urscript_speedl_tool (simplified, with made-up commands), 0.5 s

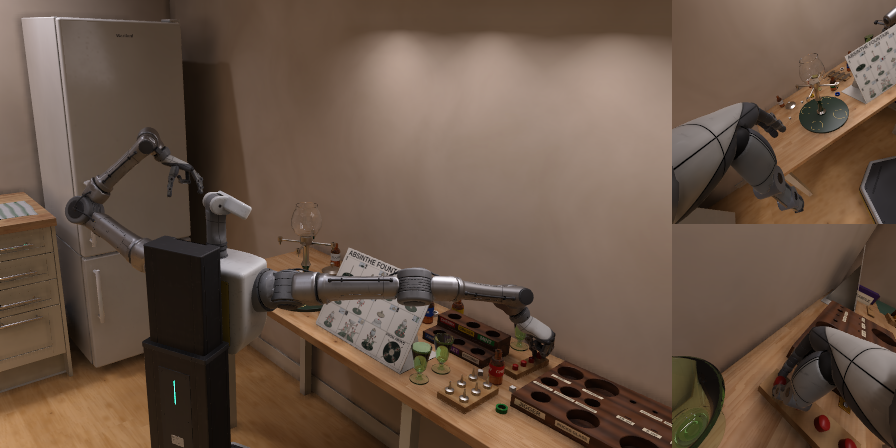R 684 943 1664, 15 97 21, 82 0 -57, 3, tips 16 35 134, 17 62 134, 7 47 70, -11 45 62. L -551 558 2122, 10 98 -15, -84 0 -55, 99, tips 9 6 133, 26 -109 135, 7 -109 135, -11 -44 72. Base. Camera 1782, 1 30 95, 100 -3 0

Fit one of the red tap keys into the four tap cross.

right: speedl(in_tool([0.027, -0.089, -0.116, 0.07, 0.00, -0.21]), a=5)
right: rq_move(255)
right: set_thumb([0.000, 0.000, 0.000])
right: set_index([0.000, 0.000, 0.000])
right: set_middle([0.000, 0.000, 0.000])
right: set_ring([0.000, 0.002, -0.001])
left: speedl(in_tool([0.000, 0.000, 0.000, 0.00, 0.00, 0.00]), a=5)
left: rq_move(10)
left: set_thumb([0.000, 0.000, 0.000])
left: set_index([0.000, 0.000, 0.000])
left: set_middle([0.000, 0.000, 0.000])
left: set_ring([0.000, 0.000, 0.000])
set_base([0.000, 0.000, 0.000])
